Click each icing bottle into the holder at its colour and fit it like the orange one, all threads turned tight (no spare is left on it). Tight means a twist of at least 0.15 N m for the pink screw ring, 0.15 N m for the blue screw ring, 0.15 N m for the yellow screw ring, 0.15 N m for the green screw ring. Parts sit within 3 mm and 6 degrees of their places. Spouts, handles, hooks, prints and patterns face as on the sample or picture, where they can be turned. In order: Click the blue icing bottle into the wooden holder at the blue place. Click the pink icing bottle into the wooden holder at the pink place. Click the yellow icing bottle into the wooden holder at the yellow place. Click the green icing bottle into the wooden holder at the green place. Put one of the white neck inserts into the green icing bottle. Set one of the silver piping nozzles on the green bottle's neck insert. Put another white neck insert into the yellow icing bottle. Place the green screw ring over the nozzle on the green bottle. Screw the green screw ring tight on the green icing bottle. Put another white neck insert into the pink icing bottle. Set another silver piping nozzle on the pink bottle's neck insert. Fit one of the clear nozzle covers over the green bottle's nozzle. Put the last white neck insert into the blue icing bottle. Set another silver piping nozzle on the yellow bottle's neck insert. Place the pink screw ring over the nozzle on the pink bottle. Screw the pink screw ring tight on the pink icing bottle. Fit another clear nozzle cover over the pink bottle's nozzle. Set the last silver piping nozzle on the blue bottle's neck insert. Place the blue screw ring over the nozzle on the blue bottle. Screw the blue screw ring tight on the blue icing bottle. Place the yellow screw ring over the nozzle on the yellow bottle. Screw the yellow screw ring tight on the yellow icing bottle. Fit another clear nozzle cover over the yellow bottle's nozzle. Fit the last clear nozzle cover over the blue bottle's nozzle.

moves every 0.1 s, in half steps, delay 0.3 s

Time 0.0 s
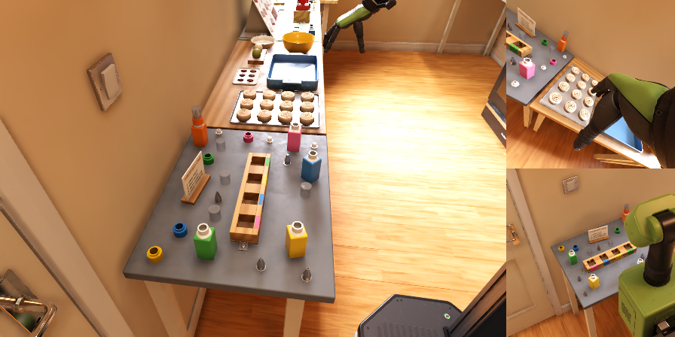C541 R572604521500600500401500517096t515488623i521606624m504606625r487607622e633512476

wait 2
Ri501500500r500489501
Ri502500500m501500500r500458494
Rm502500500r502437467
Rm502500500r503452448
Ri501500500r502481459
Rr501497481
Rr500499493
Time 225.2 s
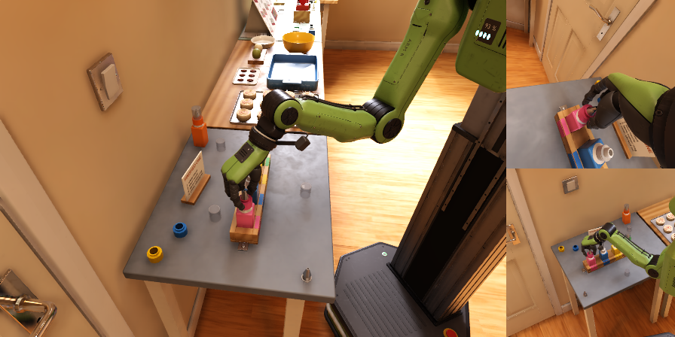C541 R489635380500600500414500450013t504526625i528562626m506545569r490542561e572610420

Ri494483494
Rt510520494
Rt502500499i496501500
Rt500497499i499503500
Rt499496500i500505500
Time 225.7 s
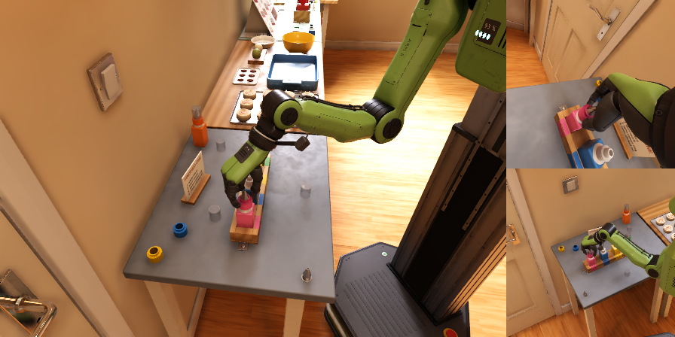C541 R489636380500600500414500450018t515523625i516566626m506545569r490542561e572610420

Rt497497500i503503500
Rt491499500i509501500
Rt486504500i514496500
Rt485507500i514493500
Rt491508500i508492499
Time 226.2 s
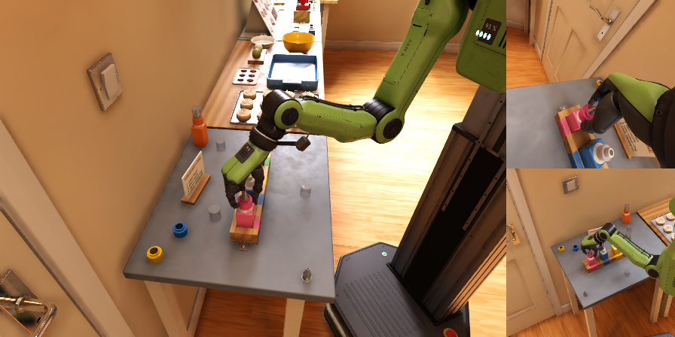C541 R489636380500600500414500450025t511518624i519571626m506545569r490542561e573610420

Rt501512500i499489498
Rt510516499i493484496
Rt513517498i491483495
Rt515512499i492486495
hold
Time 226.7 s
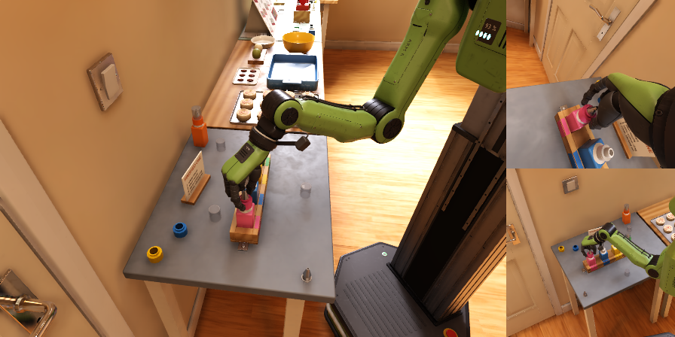C541 R489636380500600500414500450009t499529625i531560625m506545569r490542561e572610420

Rt515512497i492486494
Rt515514497i492486494
Rt515515496i491486494
Rt515516496i492485494
Rt514518495i494484494
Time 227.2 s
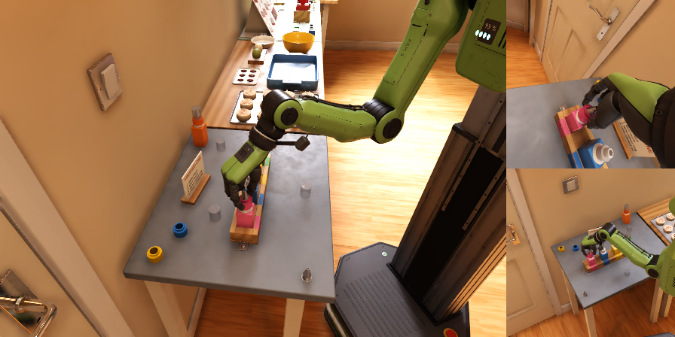C541 R489636380500600500414500450013t504526625i528562626m506545569r490542561e572610420

Ri496483494
Rt510520494
Rt502499499i497502499
Rt501496499i499505500
Rt499496500i501504500
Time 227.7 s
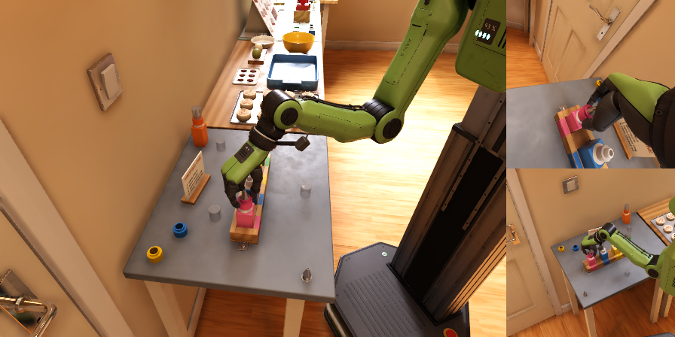C541 R489636380500600500414500450018t515523625i516566626m506545569r490542561e572610420

Rt494498500i506502500
Rt487502500i512498500
Rt484506500i515494500
Rt488508500i511492500
Rt497510500i503490499
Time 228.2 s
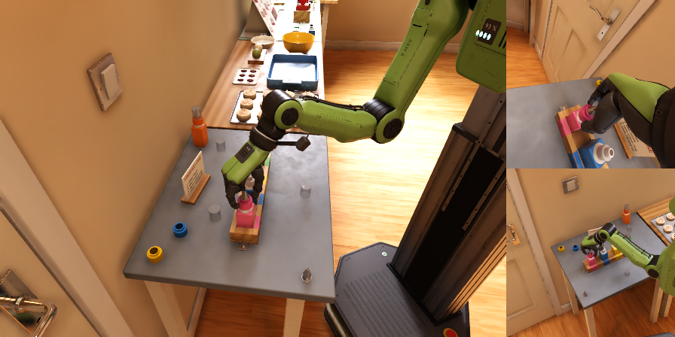C541 R489636380500600500414500450025t511519625i520571626m506545569r490542561e573610420

Rt507514499i495486497
Rt512517498i491483495
Rt515512499i492486495
Ri492487495
Rt515512498i492487494
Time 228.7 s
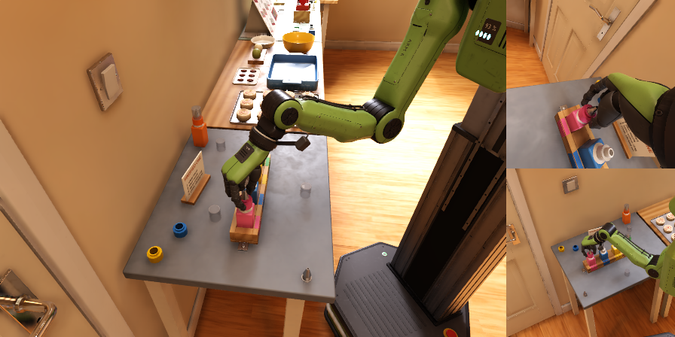C541 R489636380500600500414500450008t499529625i531560625m506545569r490542561e572610420

Ri491486494
Rt514515496
Rt514516495i492485494
Rt514518495
Rt512519495i495483494
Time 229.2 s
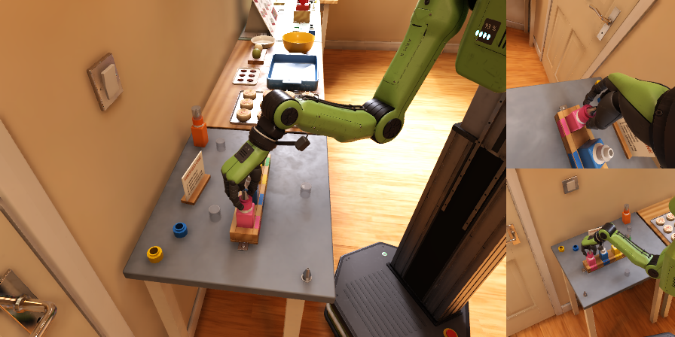C541 R489636380500600500414500450015t506525625i525563626m506545569r490542561e572610420

Rt510520494
Rt502499499i497501500
Rt500496499i500504500
Rt499495500i500505500
Rt496497500i504503500
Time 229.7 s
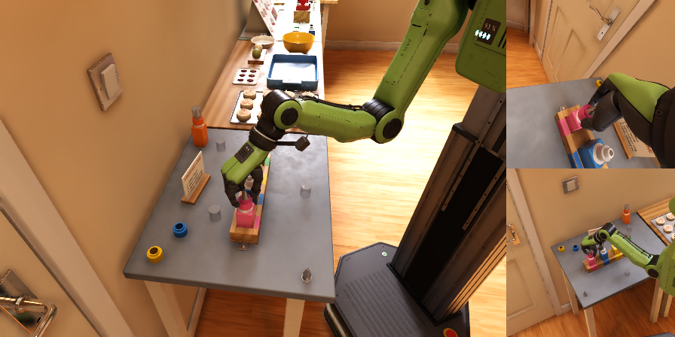C541 R489636380500600500414500450019t516522625i515567626m506545569r490542561e572610420

Rt490500500i510500500
Rt485505500i515495500
Rt485508500i514493500
R500500500t492509500i506492499
Rt503513500i497488498
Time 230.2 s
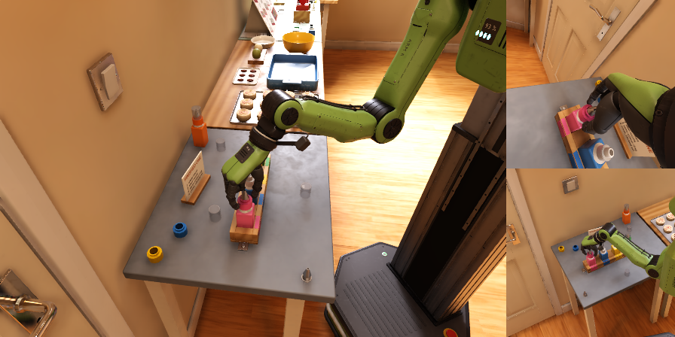C541 R489636380500600500414500450024t508519624i523570626m506545569r490542561e573610420

Rt511517498i491483495
Rt513517497i491483494
Rt515512499i492486495
Rt515511499
Rt515513498i492486494
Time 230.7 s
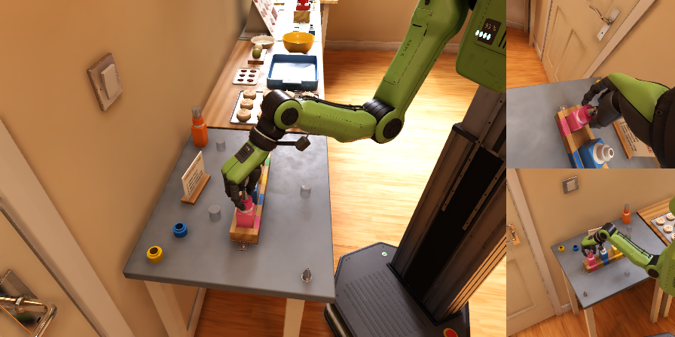C541 R489636380500600500414500450008t499530624i530560625m506545569r490542561e573610420

Rt515514497
Rt515515496i493485494
Rt514517495i493484494
Rt513518495
Rt511519495i497483494
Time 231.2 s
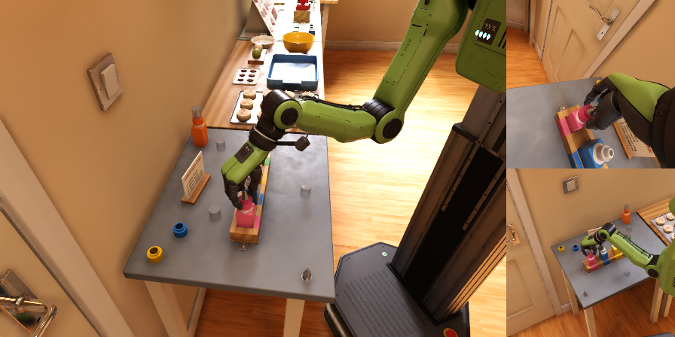C541 R489636380500600500414500450014t505525625i525563626m506545569r490542561e572610420

Ri499482494
Rt502498500i498503500
Rt500495499i499505500
Rt497495499i502505500
Rt492498500i508501500
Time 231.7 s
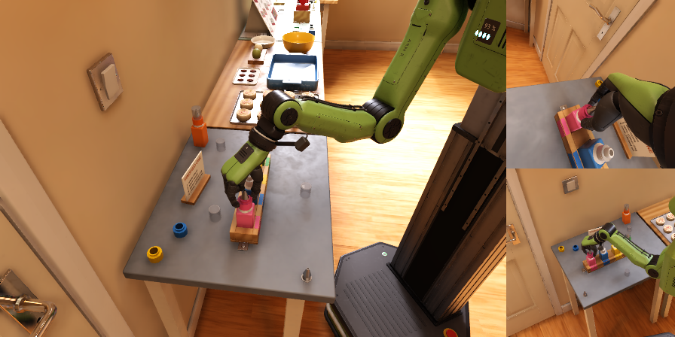C541 R489636380500600500414500450019t516522625i515567626m506545569r490542561e573610420

Rt486503500i513497500
Rt485507500i515493500
Rt490508500i510492500
Rt499511500i501490499
Rt508516499i493485496
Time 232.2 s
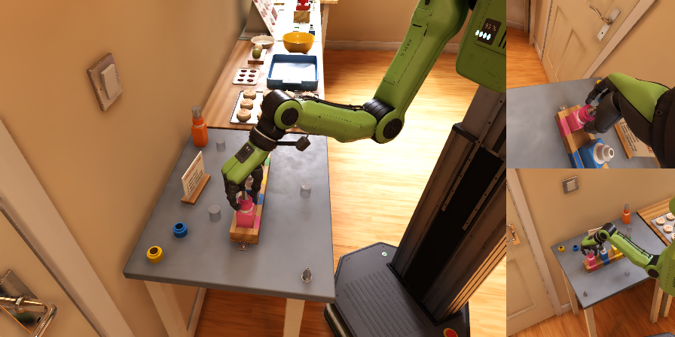C541 R489636380500600500414500450020t501521625i529568626m506545569r490542561e573610420

Rt512518498i490483494
Rt515512499i492486495
hold
Rt515513498i493486495
Rt514514497i492486494
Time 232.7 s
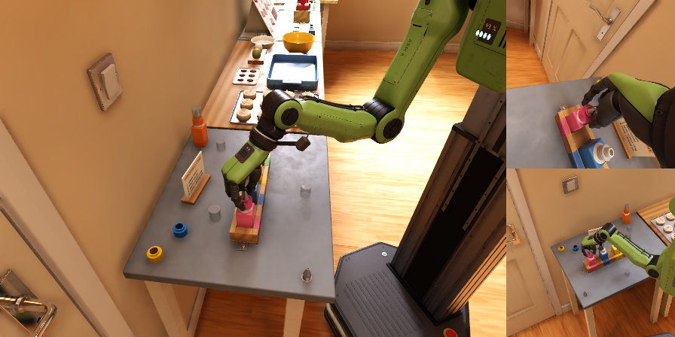C541 R489636380500600500414500450009t500529625i530561626m506545569r490542561e573610420

Rt514515496i492485494
Rt514517495i493484493
Ri494483493
Rt511519494i495483493
Rt509520494i496482494
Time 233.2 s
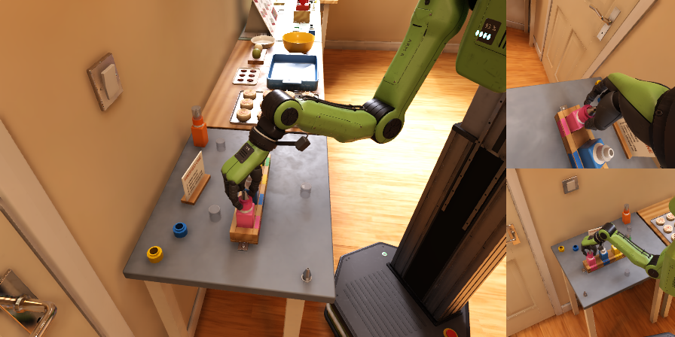C541 R489636380500600500414500450017t509523625i523564626m506545569r490542561e572610420

Rt502499499i497501500
Rt499496500i499504500
Rt498496500i501505500
Rt494497500i505503500
Rt488501500i511499500
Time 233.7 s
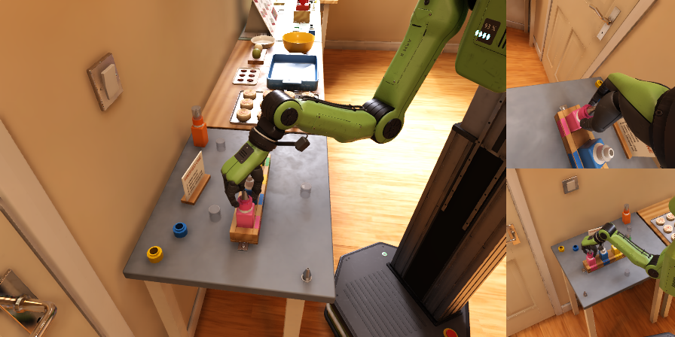C541 R489636380500600500414500450020t517521625i515568626m506545569r490542561e573611420

Rt484505500i515494500
Rt486507500i513493500
Rt495509500i505491499
Rt506514499i496487497
Rt512518498i491483495
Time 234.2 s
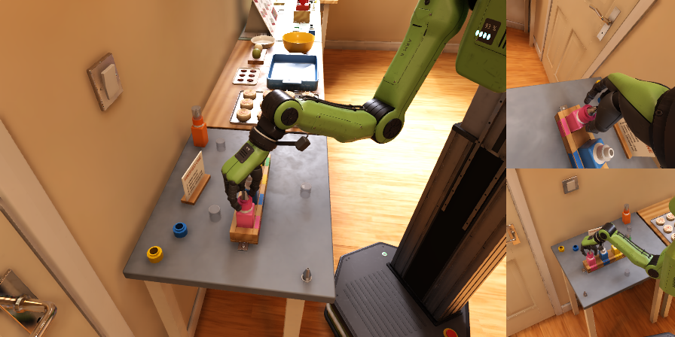C541 R489636380500600500414500450018t499522625i531566626m506545569r490542561e573610420

Rt515512499
Ri492486495
Rt515512498
Rt515513497i492486494
Rt515515496i492486494
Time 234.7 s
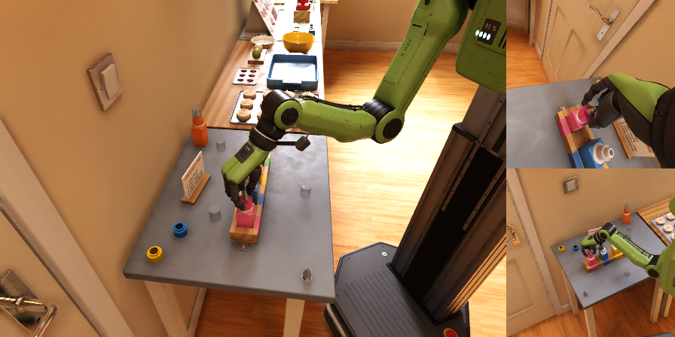C541 R489636380500600500414500450011t502528625i530561626m506545569r490542561e572610420

Rt514516496i492485494
Rt513518495i493484494
Rt512519495i495483494
Ri497482494
Rt501500499i496501500
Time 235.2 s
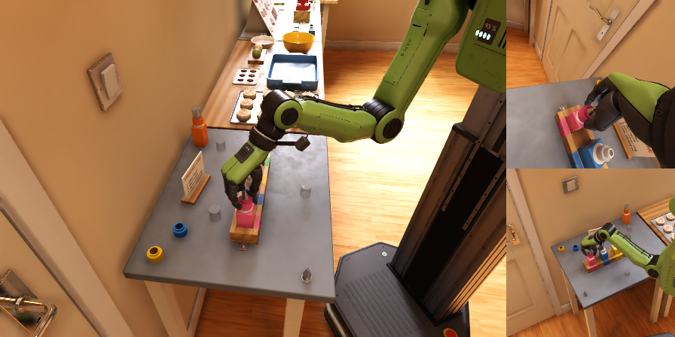C541 R489636380500600500414500450017t511523625i521565626m506545569r490542561e572610420

Rt499497499i498503500
Rt498495499i499505499
Rt496497500i502503500
Rt491499500i509500500
Rt485504500i514496500
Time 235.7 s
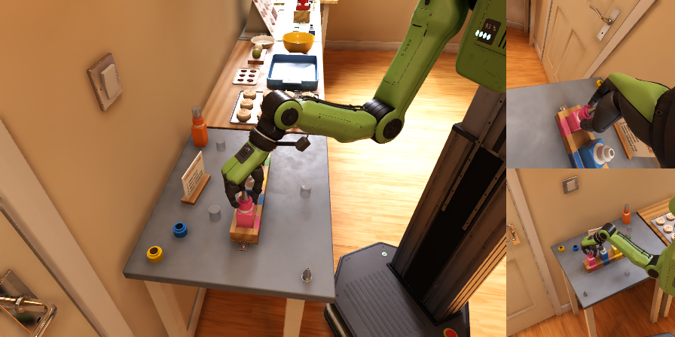C541 R489636379500600500414500450023t516520624i515570626m506545569r490542561e573610420

Rt485507500i515493500
R500500500t491509500i508492500
Rt501512500i499489498
Rt510517499i492484496
Rt513517497i491483494
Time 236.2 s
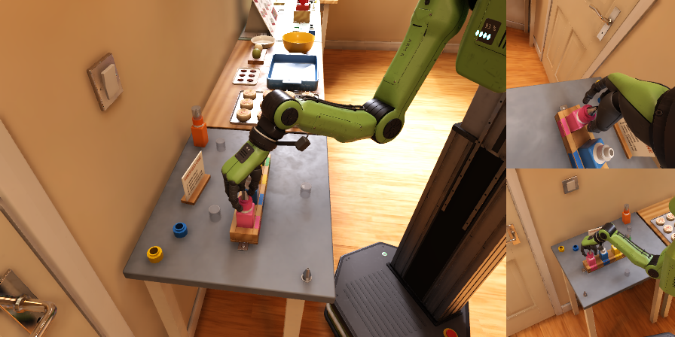C541 R489636380500600500414500450018t498523625i532566626m506545569r490542561e573610420

Rt515511499i492486495
Rt515511499
Rt515512498i492486494
Rt515514497i492486494
Rt515515496i492486494
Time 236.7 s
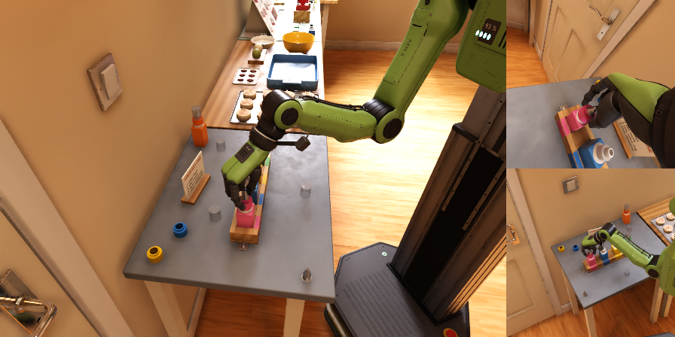C541 R489636380500600500414500450011t502528625i529561626m506545569r490542561e572610420

Rt514516495
Rt513518495i495483494
Ri496482494
Rt510519495i497482494
Rt502498499i497502499
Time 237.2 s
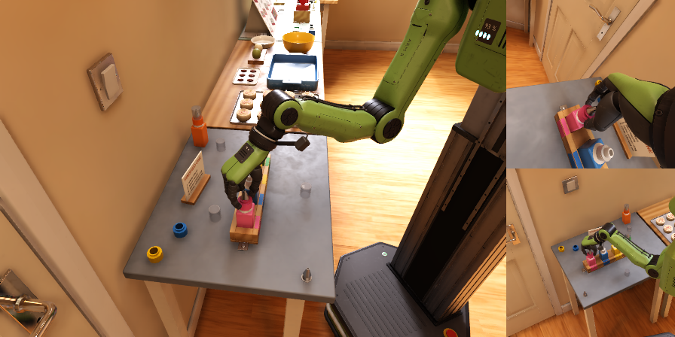C541 R489636380500600500414500450017t510524625i522565626m506545569r490542561e572610420

Rt500495499i499505499
Ri501504500
Rt494498500i506502500
Rt487502500i512498500
Rt484506500i515494500
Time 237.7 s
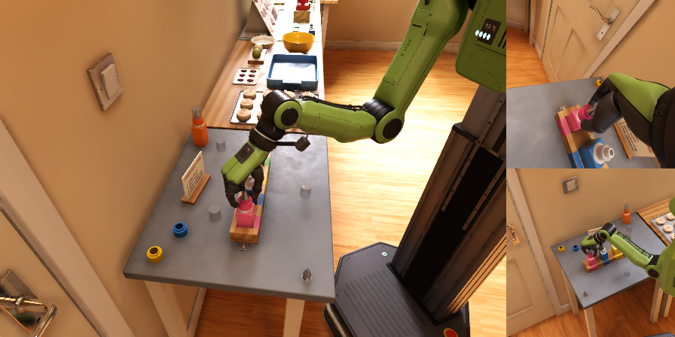C541 R489636380500600500414500450024t515519624i515570625m506545569r490542561e573611420

Rt488508500i512492500
Rt497510500i503491499
Rt507514499i495486497
Rt512517498i490483495
Rt515512500i492486496
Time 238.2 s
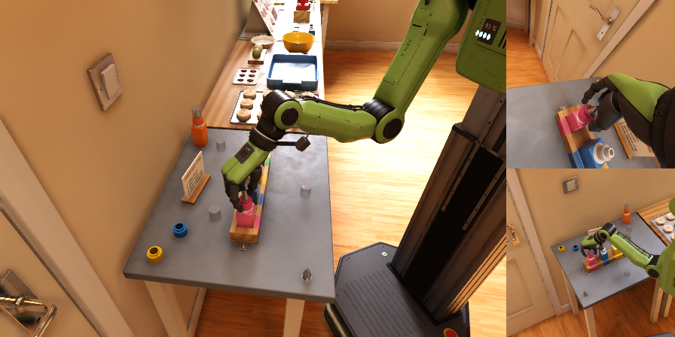C541 R489636380500600500414500450015t497525624i533564626m506545569r490542561e573611420

Rt515511499
Rt515512498i493487494
Rt514513497i492486494
Rt514515496i492486493
Rt514516496i493485494
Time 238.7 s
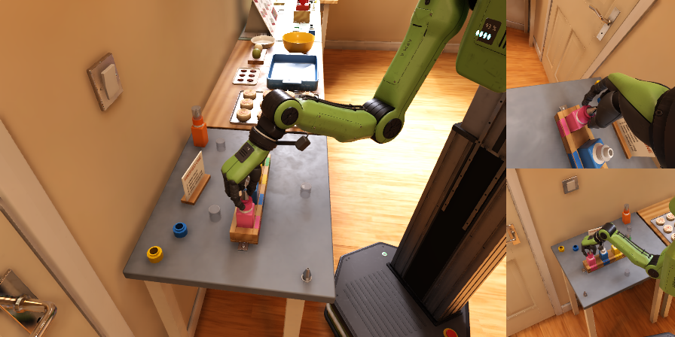C541 R489635380500600500414500450011t503527625i529561626m506545569r490542561e572610420

Rt513517495i494484494
Rt512518494i495484494
Rt510519494i496483494
Rt503499500i496502500
Rt502496500i499505500
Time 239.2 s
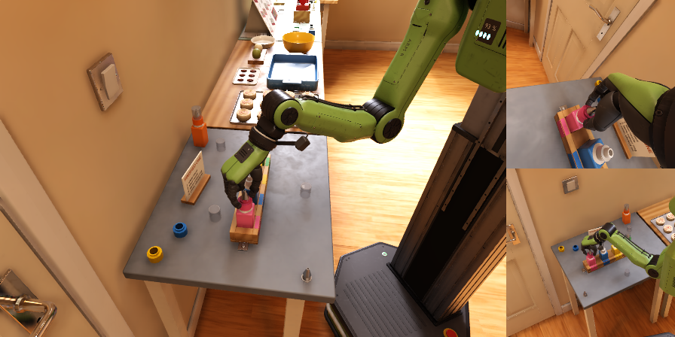C541 R489635380500600500414500450017t512524625i519565626m506545569r490542561e572610420

Rt501495500i500505500
Rt497496500i504503500
Rt490500500i510500500
Rt485504500i515495500
Rt485507500i514493500
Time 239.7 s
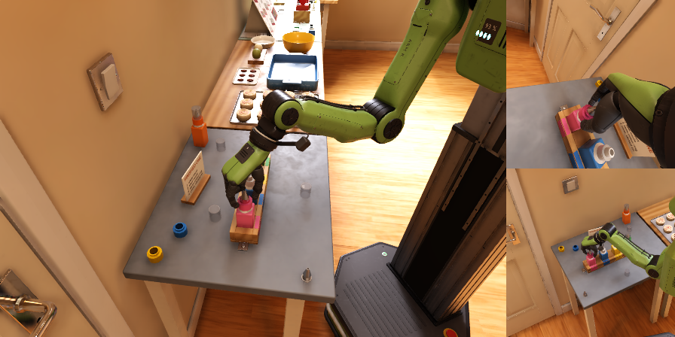C541 R489636380500600500414500450025t514519625i516571626m506545569r490542561e573611420

Rt493509500i506492500
Rt503513500i497488498
Rt511517498i491483495
Rt512517497i491483494
Rt514512499i492486495
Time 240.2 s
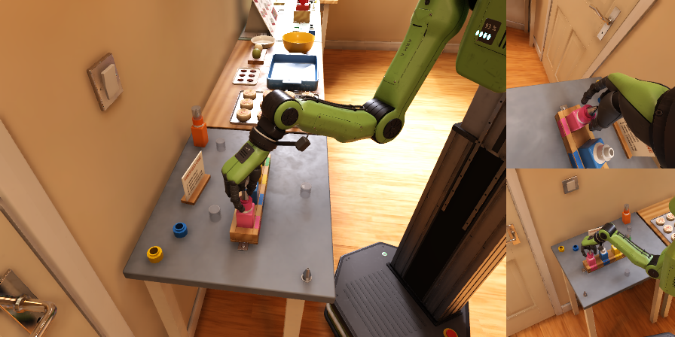C541 R489636380500600500414500450010t499528625i532561626m506545569r490542561e573611420

Rt515512499
Rt515512498i492486495
R500502500t516513497i492486494
Rt516514496i492486494
Rt517515496i493485494
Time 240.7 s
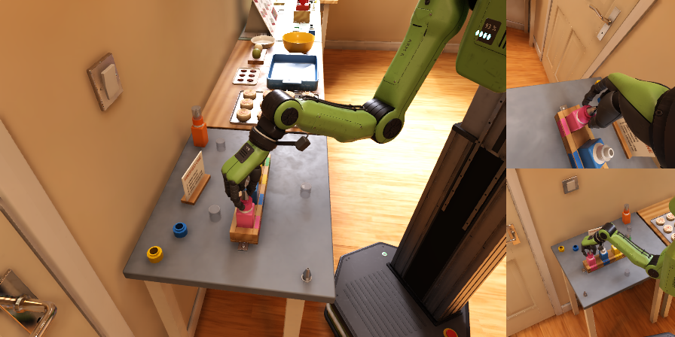C541 R489636380500600500414500450010t501528625i529561626m506545569r490542561e572610420

Rt517516496i494484494
Ri495484494m500500501
Rt518517496
Rt513511498i498490497
Rt512500500i498501499
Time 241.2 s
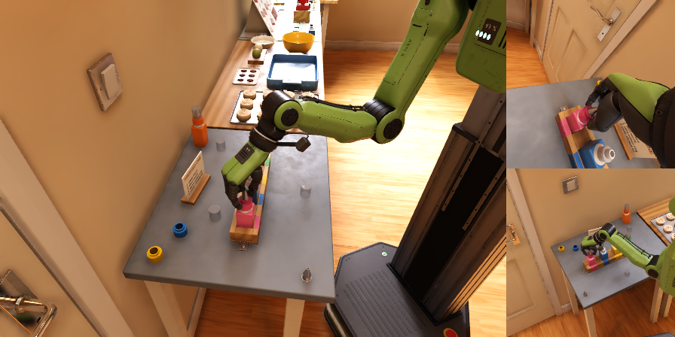C541 R489636379500600500414500449014t503525624i520564626m506545569r490542561e573610419

Rt512494501i498508500
hold
hold
hold
hold
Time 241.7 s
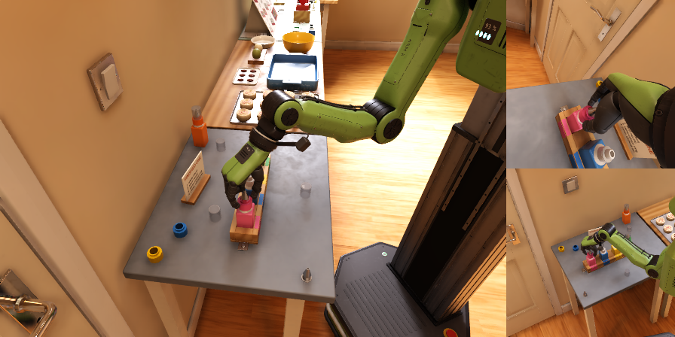C541 R489636379500600500414500449024t514519624i516570625m506545570r490542561e573610420

hold
Rt500501500i500501500m500499503r500499502
Rt500502500i499502500m500499504r500498504
Rm500499504r500498504
Rm500500501r500499503
Rt500493500i500508500m500499501
hold
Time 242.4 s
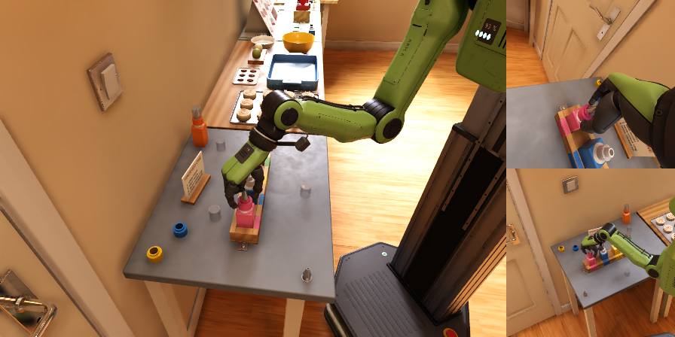C541 R489636380500600500414500450024t515520624i515573626m506544574r490540565e573611420

R500494500
R500486500
R501472498500498500500
R501454498
R496450503
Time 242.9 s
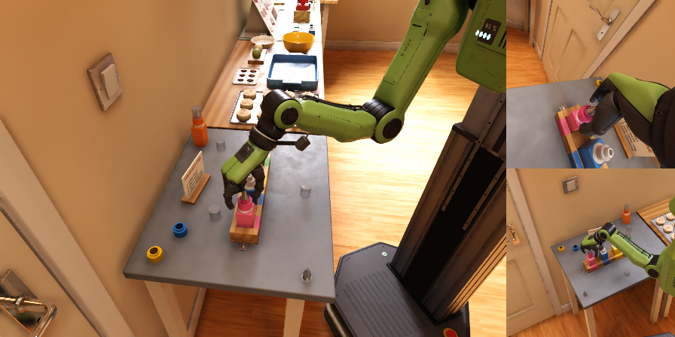C541 R489635380500600500414500450034t515513624i515581626m506543575r490540566e572610420

R488460506500502500500
R473488514500508500500
R456524523501514498500
R443554530501518498500
R440566533500518500500
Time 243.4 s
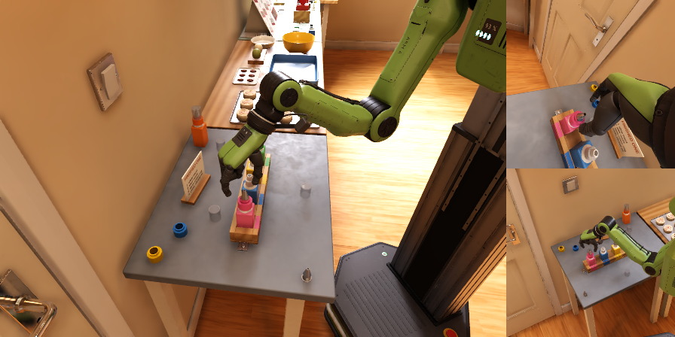C541 R487625380500600500413500450034t515513624i515581626m506543575r490540566e569608418

R442568532499518502500
R450568529499516502500
R463560522499510502500
R479548512499506502500
R491532505
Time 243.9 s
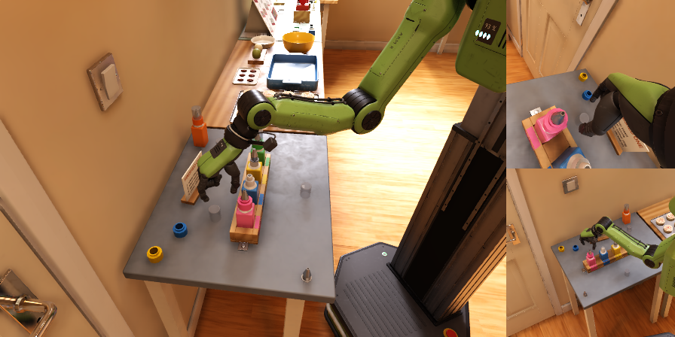C541 R471642389501600500406501466034t515513624i515581626m506543575r490540566e560606425

R499518502
hold
R500502500
hold
R500500500
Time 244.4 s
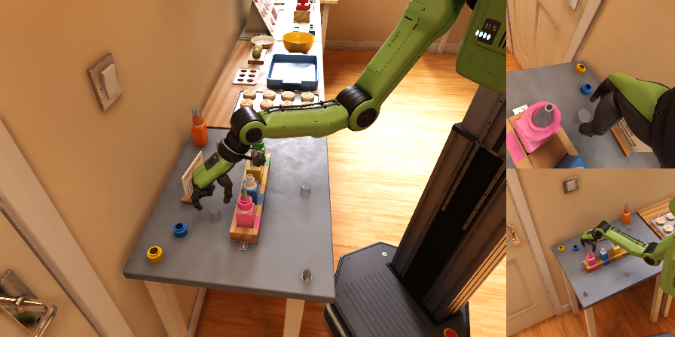C541 R469650390500600500405500469034t515513624i515581626m506543575r490540566e559605427

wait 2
R500510500t500507500i500495500
R499524502
R499534502i500495500
R499540502t500504500i500495500
R500536500t500504500i500494500
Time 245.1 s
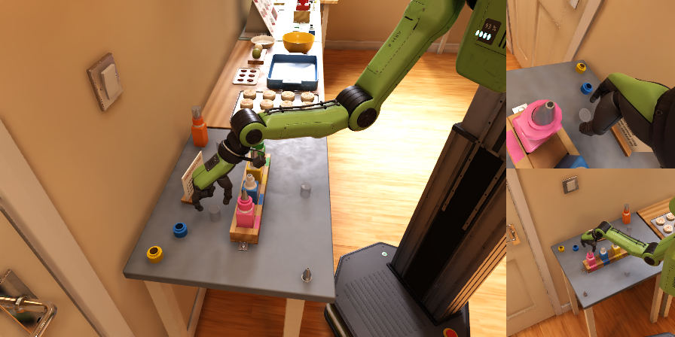C541 R468652391500600500405500469028t515518624i515578626m506543575r490540566e559605427

R500528500i500494500
R500518500t500504500i500494500
R500510500t500504500i500494500
Rt500504500i500494500
Rt499500500i500494500
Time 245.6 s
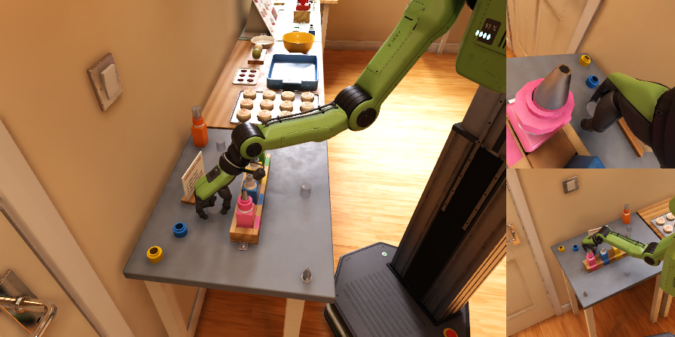C541 R468660391500600500405500469018t515523625i515569626m506543574r490540566e559605426

Rt500505499i501494499m500501500
Rt501513497i502488496m500500498r500500497
Rt502521494i503482493m500500497
Rt502521494m500500497r500500497
Rt502522494i502482494m500500497r500500497
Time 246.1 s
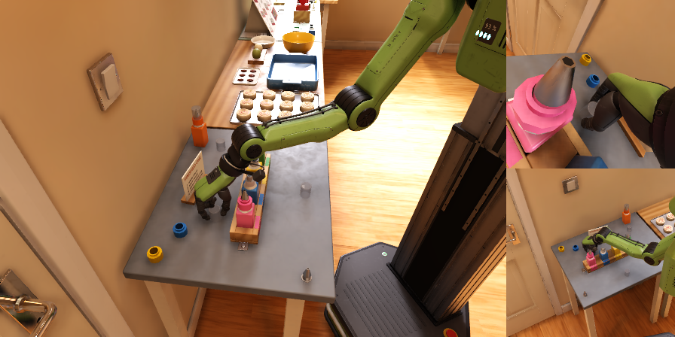C541 R468661391500600500405500469015t515524625i515565626m506543574r490540566e559605426

Rt502521494m500500497r500500497
Rm500500497r500500497
Rt502520494i503481494m500500497r500501497
R501498498
R501490498m500500497r500501498
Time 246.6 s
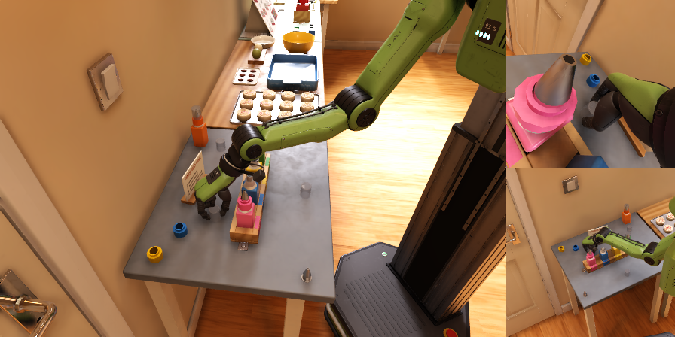C541 R468661391500600500405500469012t515527624i515564625m507544568r490540560e559605426

R500478500
R500458500m500500497r500501498
R503440499
R509418495501498498500
R516406490501496498500m500502499r500501499
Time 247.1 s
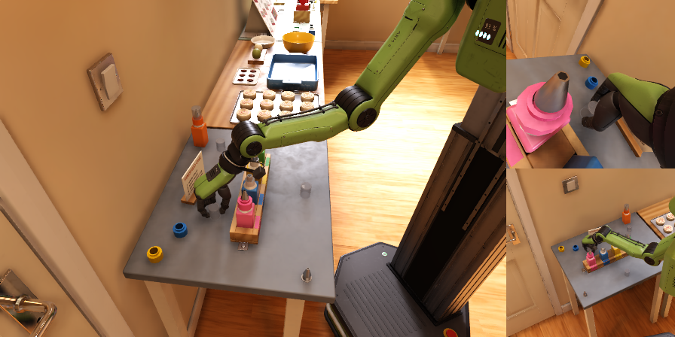C541 R468656391500600500405500469012t515527624i515564625m507544564r490542557e559605427

R528404484500492500500
R542408478500488500500
R559424469500482500500
R569442462500478500500
R566466465501478498500
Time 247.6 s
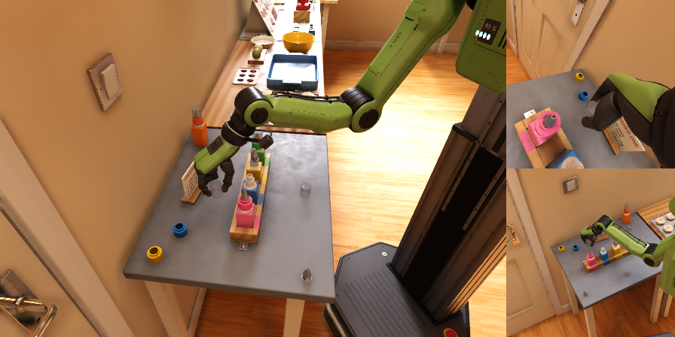C541 R474632388500600500407500463013t515527624i515564625m507545562r490543555e561606424

R551490472501482498500
R528518483
R511534492
R501530498
R500516500
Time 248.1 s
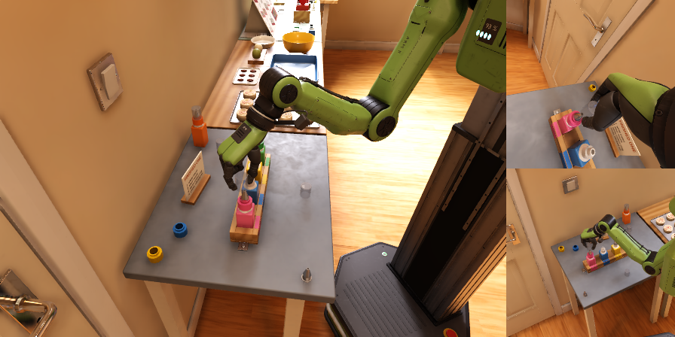C541 R488624381500600500414500449013t515527624i515564625m507545562r490543555e568608419

hold
hold
hold
hold
hold
R499502497
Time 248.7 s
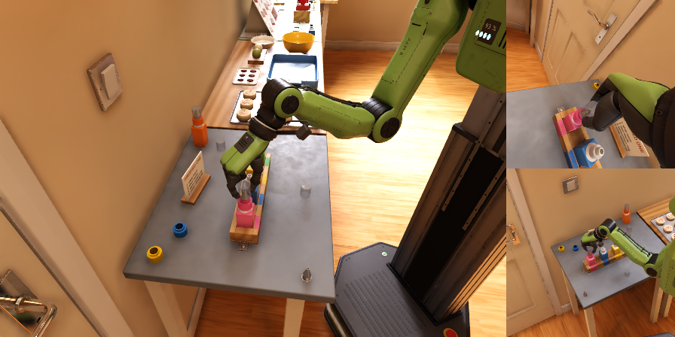C541 R489629380500600500414500449013t515527624i515564625m507545562r490543555e571609419

R499506497
R501510498
R500512500
R500512500
R500510500
R500508500
hold
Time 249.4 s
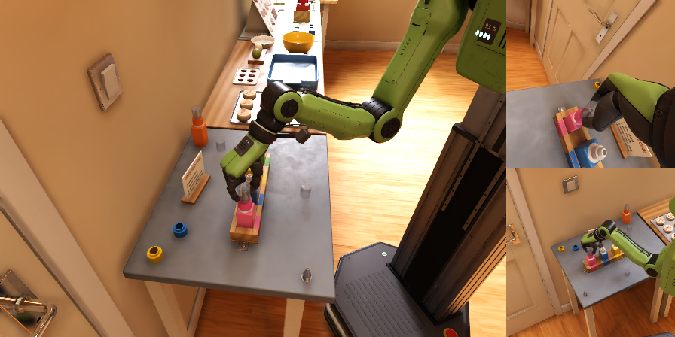C541 R489632380500600500414500449013t515527624i515564625m507545562r490543555e571610419

hold
R500504500
R500508500500502500500
R500512500
R500514500
R500518500
R500522500
